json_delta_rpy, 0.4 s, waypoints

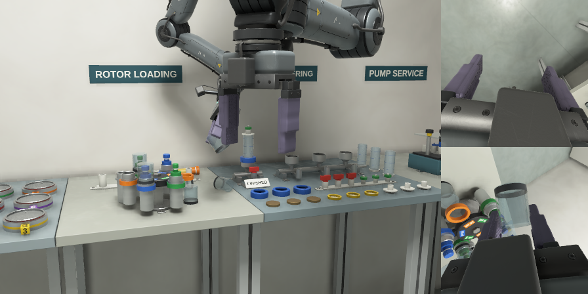R 142 -152 218, 63 19 -76, 38 78 50, 45. L 505 294 301, 0 0 -100, 0 -100 0, 94. Base. Camera 957 655 394, -71 -68 -18, -69 72 0

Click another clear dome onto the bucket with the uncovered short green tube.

{"right": {"position": {"x": 47.2, "y": -31.6, "z": 1.9}, "rotation": {"roll": -16.7, "pitch": -9.3, "yaw": 19.8}, "grip": 0.36}, "left": {"position": {"x": -0.2, "y": 0.1, "z": -0.1}}}
